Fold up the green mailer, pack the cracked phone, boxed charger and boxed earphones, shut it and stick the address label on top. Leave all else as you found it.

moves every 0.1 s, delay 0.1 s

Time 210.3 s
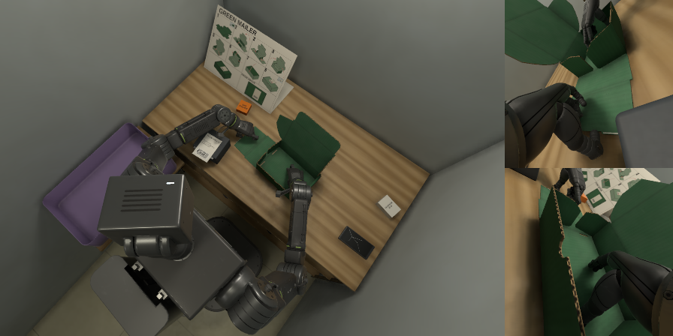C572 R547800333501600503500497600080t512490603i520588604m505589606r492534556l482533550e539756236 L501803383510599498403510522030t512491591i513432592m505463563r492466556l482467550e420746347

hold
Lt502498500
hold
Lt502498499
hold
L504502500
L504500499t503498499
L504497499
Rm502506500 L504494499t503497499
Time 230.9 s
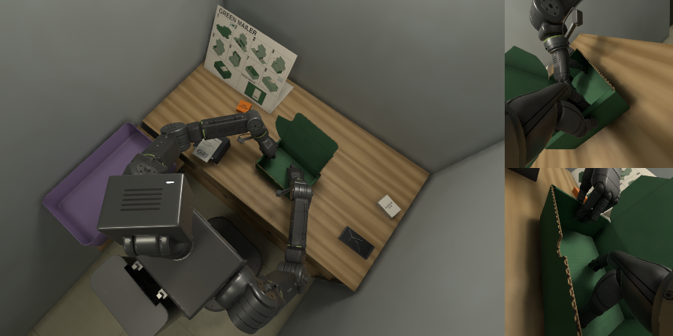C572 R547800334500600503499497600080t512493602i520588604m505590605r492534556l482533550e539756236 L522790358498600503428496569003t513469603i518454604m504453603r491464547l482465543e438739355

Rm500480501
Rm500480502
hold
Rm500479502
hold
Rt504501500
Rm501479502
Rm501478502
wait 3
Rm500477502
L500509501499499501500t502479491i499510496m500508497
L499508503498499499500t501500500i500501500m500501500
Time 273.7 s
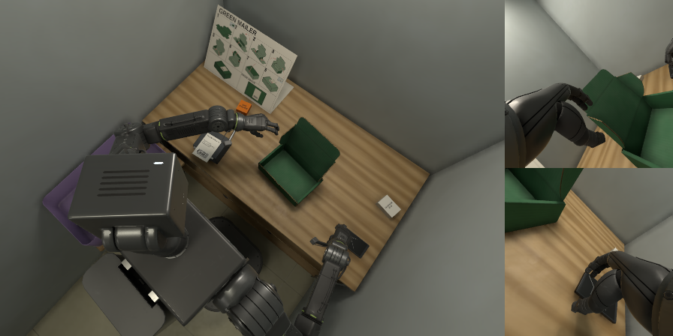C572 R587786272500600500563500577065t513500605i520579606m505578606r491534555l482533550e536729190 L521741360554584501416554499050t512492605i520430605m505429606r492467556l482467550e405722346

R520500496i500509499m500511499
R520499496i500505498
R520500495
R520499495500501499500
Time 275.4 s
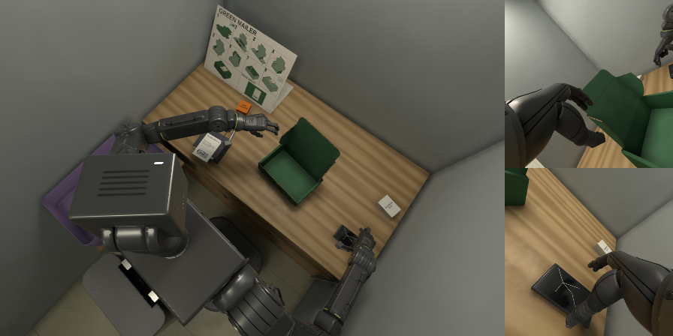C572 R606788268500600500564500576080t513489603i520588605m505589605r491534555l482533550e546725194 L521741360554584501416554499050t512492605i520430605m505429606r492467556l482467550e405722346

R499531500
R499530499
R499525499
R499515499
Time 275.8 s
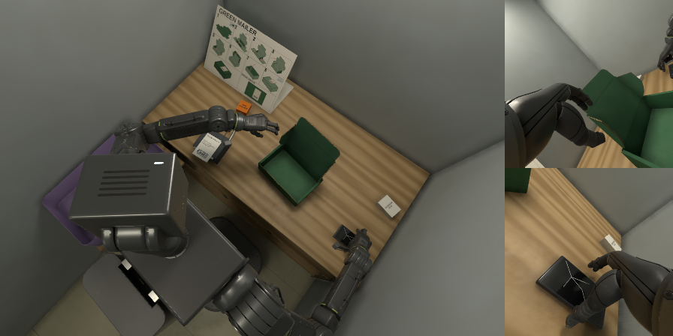C572 R606798268500600500564500576080t513489603i520588605m505589605r491534555l482533550e545728199 L521741360554584501416554499050t512492605i520430605m505429606r492467556l482467550e405722346

hold
R499502499500501500500
Rt500502501i500497501m500496501
R499500500t500504501i500495500m500494500
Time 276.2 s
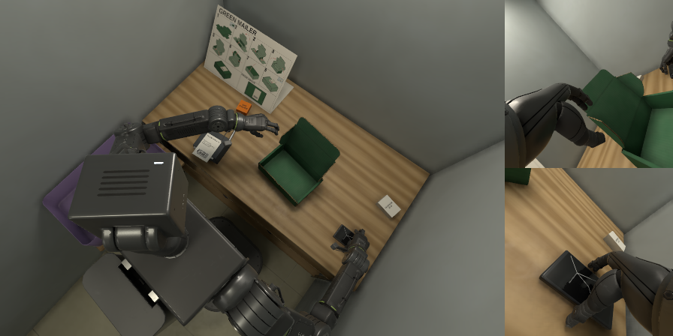C572 R606800268500600500565500576080t513490603i520588605m505590605r491534555l482533550e545729200 L521741360554584501416554499050t512492605i520430605m505429606r492467556l482467550e405722346

Rt500504501i500495500
Rt500505501i500498500m500494501
Ri500501499m500494501
Rm500494500
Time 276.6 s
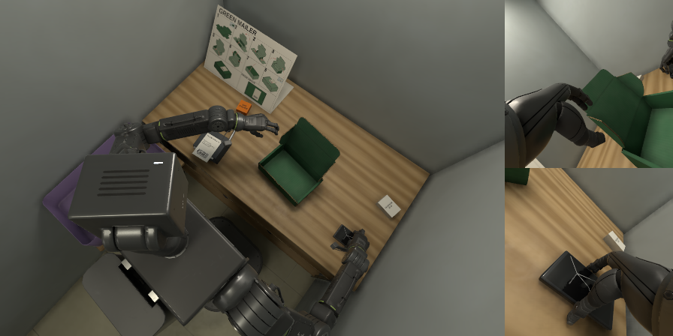C572 R606800269500600500565500576076t513494604i520581607m505585605r491534555l482533550e545729200 L521742360554584501416554499050t512492605i520430605m505429606r492467556l482467550e405722346

Ri500507498m500495500
Rm500495500
Rm500494501
Rt500502499
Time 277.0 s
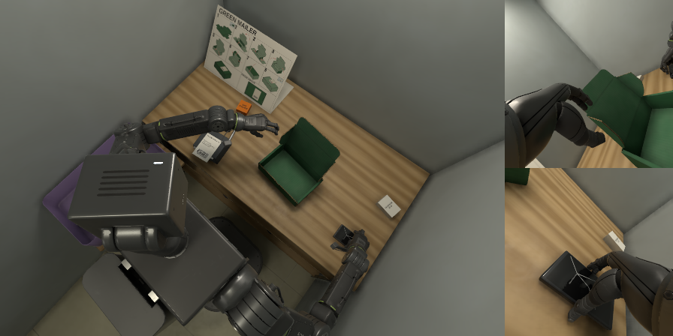C572 R606800269500600500565500576074t513496605i519585606m505581605r491534555l482533550e545729200 L521741360554584501416554499050t512492605i520430605m505429606r492467556l482467550e405722346

Rt500502499
Rt500503500m500495500
Rt500505500m500495500
Rt500506500
Rm500500501
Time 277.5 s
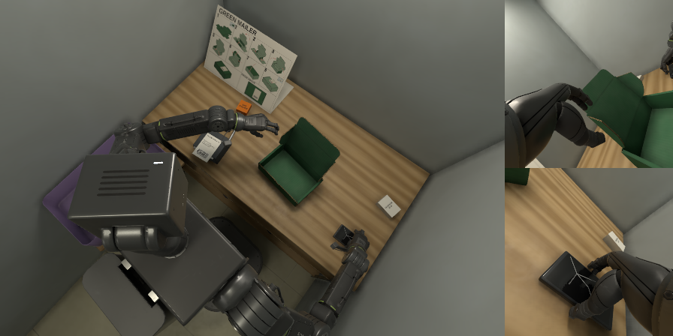C572 R606800269500600500565500576068t513501604i520586605m505578605r491534555l482533550e545729200 L521741360554584501416554499050t512492605i520430605m505429606r492467556l482467550e405722346

Rt500506501i500498501m500496500
Rt500518500i500491502m500489499r500500498l500500498
Rt501530497i499485503m500482497
Rt501532495i499486502m500480497r500500497
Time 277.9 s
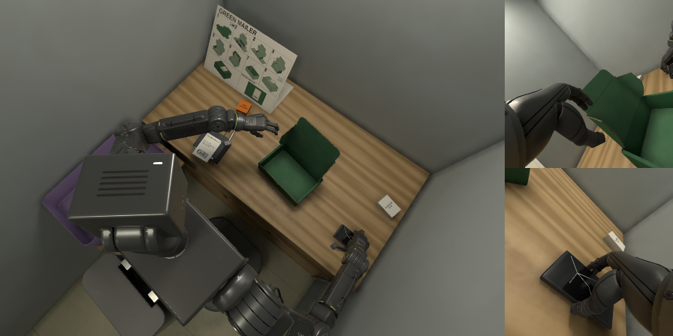C572 R606800269500600500565500576062t513504605i519580607m505578605r491534554l482533548e545729200 L521741360554584501416554499050t512492605i520430605m505429606r492467556l482467550e405722346

Rt501532494i499488501m499479496l501500498
Rr500500498
Ri500489501m499478496r500500498l501500498
Rr500500498l500500498
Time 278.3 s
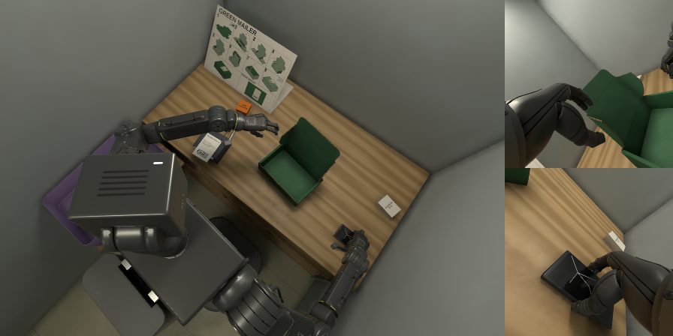C572 R606800269500600500565500576060t513505605i519579607m505578605r492533551l483533546e545729200 L521741360554584501416554499050t512492605i520430605m505429606r492467556l482467550e405722346

hold
Rr500500498l500500498
R499497499
R499491499
R499480499r500501499l500501499
R499468500
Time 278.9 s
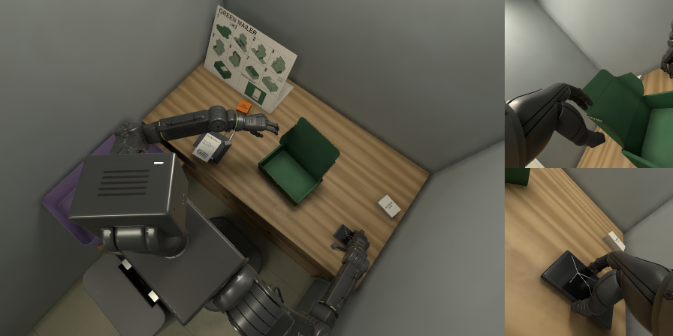C572 R606799268500600500565500576060t513505605i519579607m505578605r492533549l482533544e545728198 L521742360554584501416554499050t512492605i520430605m505429606r492467556l482467550e405722346

R491464501
R477469504
R460479506500499500500t500532495m500479497r500501499l500501499
R446487509
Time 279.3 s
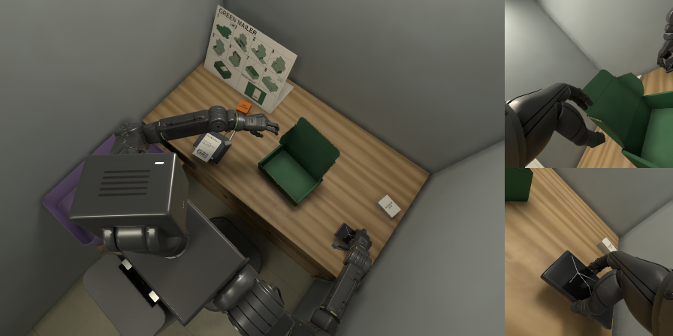C572 R602788269500600500565500576060t513505605i519579607m505578605r492534548l482534543e543727193 L521741360554584501416554499050t512492605i520430605m505429606r492467556l482467550e405722346

R437491509
R433491509500499500500
R433488508
R433485507500498500500r500501499
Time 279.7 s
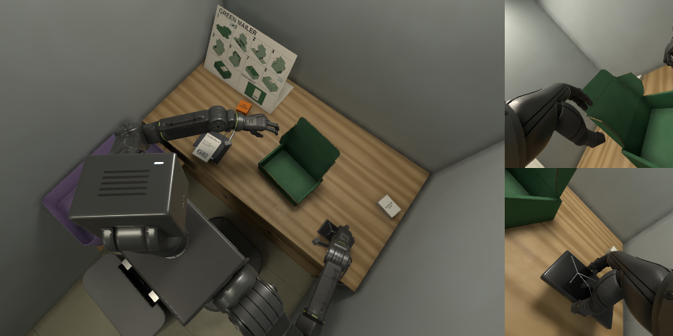C572 R581785272501600500564500577060t513505605i519579607m505578605r492535547l482535542e530730188 L521741360554584501416554499050t512492605i520430605m505429606r492467556l482467550e405722346

R434480506
R436476506500498501500
R439471509
R442468514501498501500
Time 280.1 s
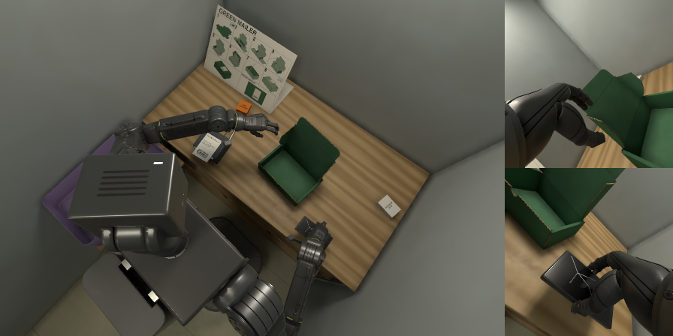C572 R559778275501600500563500578060t513505605i519579607m505578605r492536547l482535542e518732186 L521741360554584501416554499050t512492605i520430605m505429606r492467556l482467550e405722346

R449467524
R459470537500498500500
R471477550500498500500
R483487560500497501500
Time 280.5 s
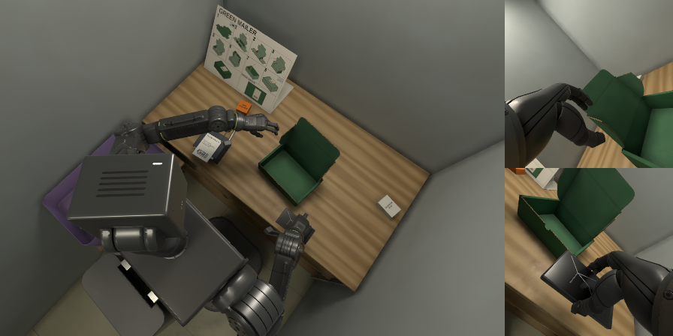C572 R542768284501600500562499579060t513505605i519578607m505577605r492536547l482535542e511738196 L521741360554584501416554499050t512492605i520430605m505429606r492467556l482467550e405722346

R493498565
R500506566
R504512566
R506515565501499500500
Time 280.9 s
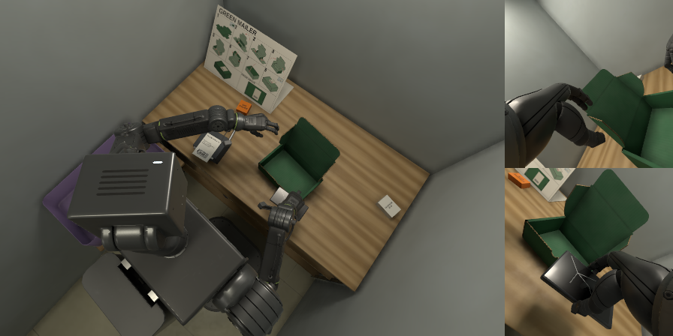C572 R540768306500600499560501580060t513505605i519578607m505577605r492536547l482535542e512744219 L521742361554584501416554499050t512492605i520430605m505429606r492467556l482467550e405722346

R508518563
R508519562501498500500e523493553
R508518554e532489544
R507514540e529489533
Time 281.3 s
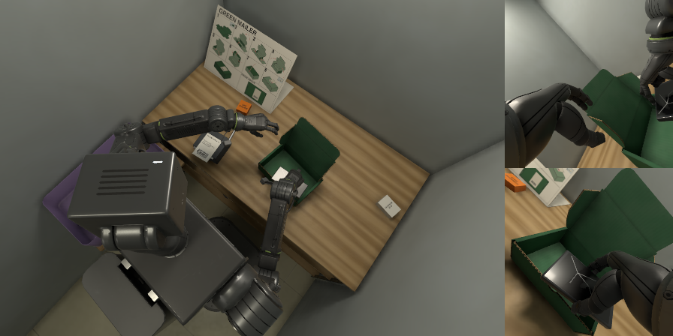C572 R542774328500600499559501581060t513505605i519578607m505577605r492536547l482535542e519742238 L520742361554584501416554499050t512492605i520430605m505429606r492467556l482467550e405722346

R506509524e518492521
R503504511
hold
hold
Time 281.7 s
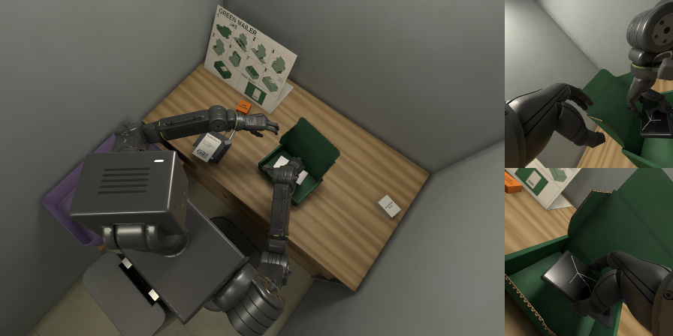C572 R544777337500600500559500581060t513505605i519578607m505577605r492536547l482535542e523740243 L521742361554584501416554499050t512492605i520430605m505429606r492467556l482467550e405722346

hold
hold
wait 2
R501499497
R502499497
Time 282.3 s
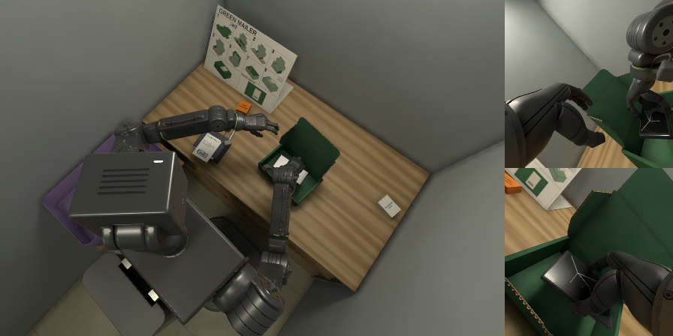C572 R544777337500600500559500581060t513505605i519578607m505577605r492536547l482535542e523740243 L521742361554584501416554499050t512492605i520430605m505429606r492467556l482467550e405722346

hold
hold
R500499498
hold
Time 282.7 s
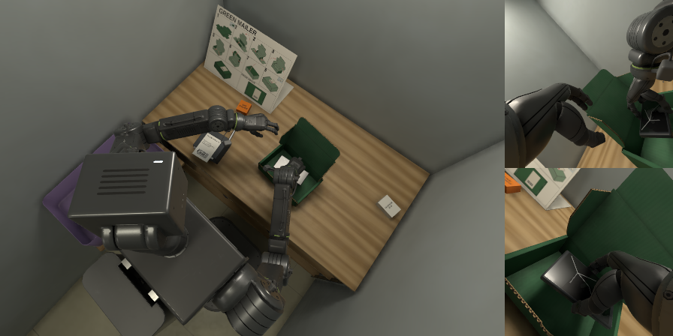C572 R545777337500600500559500581060t513505605i519578607m505577605r492536547l482535542e523740243 L521742361554584501416554499050t512492605i520430605m505429606r492467556l482467550e405722346

hold
R500507499e506498500
R500516499e512497499
R500530499e517496498
R500539498e513497500
R500542498e506498502
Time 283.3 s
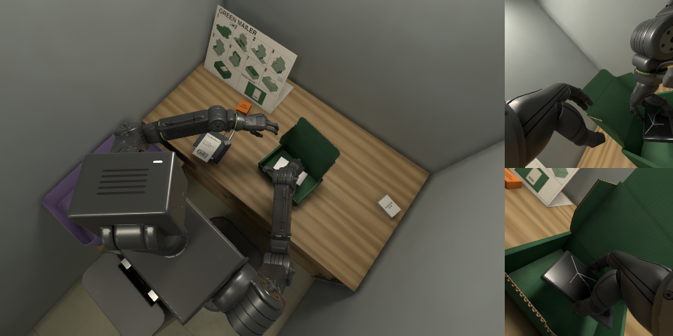C572 R544784337500600500559500581060t513505605i519578607m505577605r492536547l482535542e527739242 L521742361554584501416554499050t512492605i520430605m505429606r492467556l482467550e405722346

R500538497
R500530498
R500522498t501525497i499493501m500484498
R500513499t500508500i500498500m500494500
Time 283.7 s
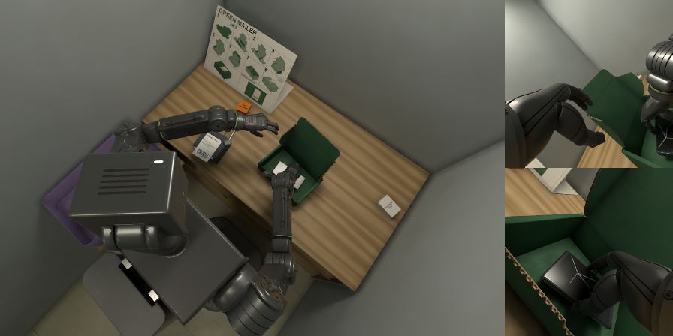C572 R545797337500600500559500581060t513505605i519578607m505577605r492536547l482535542e527739243 L521742361554584501416554499050t512492605i520430605m505429606r492467556l482467550e405722346

Rt500499500i500501500m500501500
Rt500499500m500501500
Rt500499500i500502500m500502500
Rt500499500i500502500m500503500
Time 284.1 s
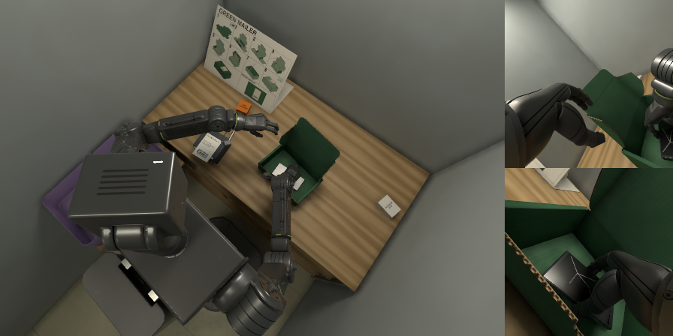C572 R545799337500600500559500581066t513502605i519581607m505579605r492536547l482535542e527739244 L520742361554584501416554499050t512492605i520430605m505429606r492467556l482467550e405722346

Rt500494500i500503499m500506500r500499501l500500501
Rt500490499i501506498m500509500r500497503l501498502
Rt500492499i501509497m500509500r500499505l500499503
Ri501511497r500499504l500498505
Rt500499500m501503500
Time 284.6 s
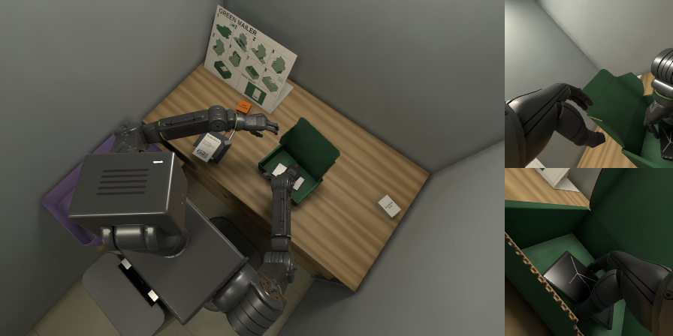C572 R545799337500600500559500581080t513493604i520585606m505588605r492534550l482534545e526739244 L521742361554584501416554499050t512492605i520430605m505429606r492467556l482467550e405722346

Ri500503499r500501503l500500503
Rr500501503l501500501
Ri500498501m500499500l501500501
Rl500500501
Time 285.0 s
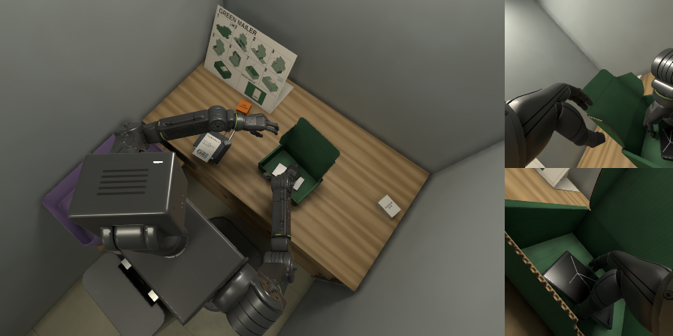C572 R545799337500600500559500581080t513492604i520590604m506590605r492535554l482533549e527739244 L521742361554584501416554499050t512492605i520430605m505429606r492467556l482467550e405722346

Ri500498501m500498500r500499501l500500501
Ri500497501l500500501
R500495498i500497501m500497500 L498499503500498501500t500506500i500494501m500495500
R500486498 L495499511499494502500t500511500i500489501m500489500
R500472499 L491499521497488504500t500514500i500487500m500487500
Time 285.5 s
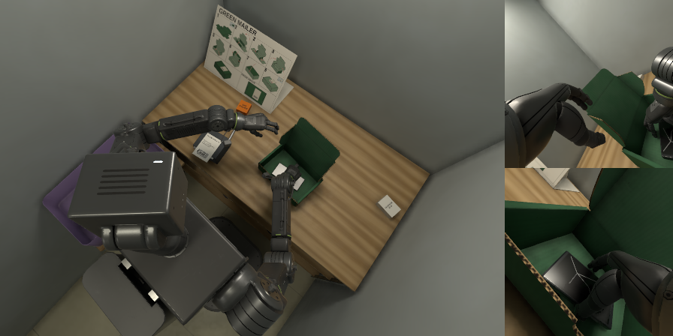C572 R545798337500600500559500581080t513492604i520586605m505587605r492534555l482533550e527739243 L520741362553584502416554496060t512497605i520424606m505424606r492467556l482467550e405722345

R500457499 L487499531496483506500
R500448496t500501500i500499500m500499500 L485498537496479507500
R501445491500501499500 L483498541496478508500
R503452478501502499500 L483499542495477508500
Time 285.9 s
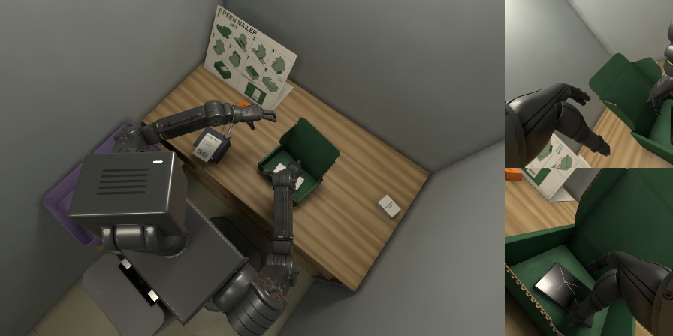C572 R545782336500600500559500581079t513493604i520585605m505586605r492534555l482533550e529739241 L515741374546589508415546475078t512507604i520415605m505415606r492467556l482467550e405724343

R506463461502503498500e510502464 L483500542495477508500
R511473446502504497500 L483502542496477508500
R515478439503505497500 L483504542496477509500
R521481440503505497500 L483506542496477509500
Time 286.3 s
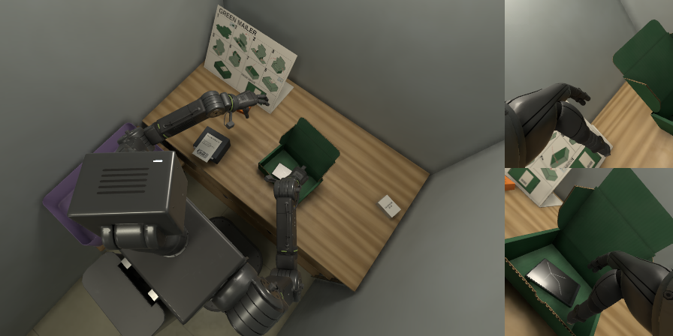C572 R548771321503600504562495578079t513493604i520585605m505586605r492534555l482533550e532740226 L509743389534593513421536451079t512507604i520415605m505415606r492467556l482467550e409726342

R529482445503505497500 L483509543496477509500
R538482451503505496500 L483512543495477508500
R546482456503505496500 L484514543495477508500
R552482461503505496500e524479463 L484515543496477508500
